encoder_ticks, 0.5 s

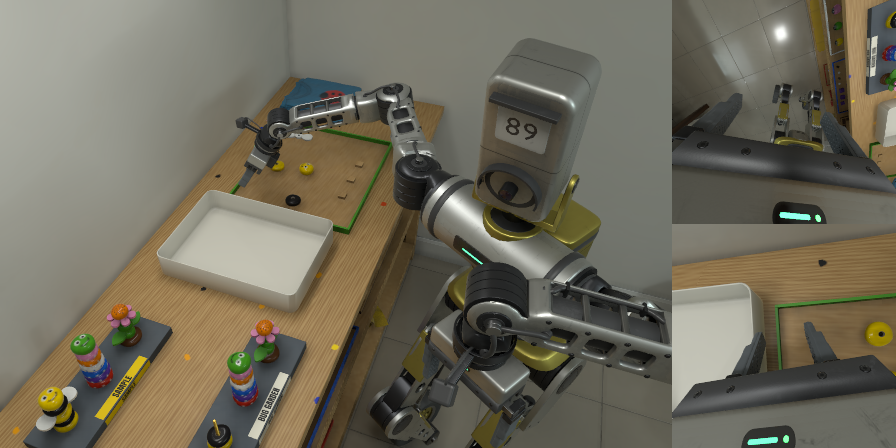R joints 89 127 -102 92 -100 49 19, 172 -728 103, 33 -38 -87, -76 -65 0, 55. L joints 152 40 -120 101 136 -97 51, 358 186 399, 0 0 -100, 0 -100 0, 110. Torso joints 355. Base. Camera 720 382 1069, -44 -58 -69, -80 61 1
3066,3496,888,3096,915,2603,2263,55,3779,2501,687,3194,3599,939,2634,110,355,0,0,2048

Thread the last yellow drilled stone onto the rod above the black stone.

3159,3545,840,2863,1064,2602,1931,55,3775,2503,690,3198,3595,941,2637,110,358,0,0,2048
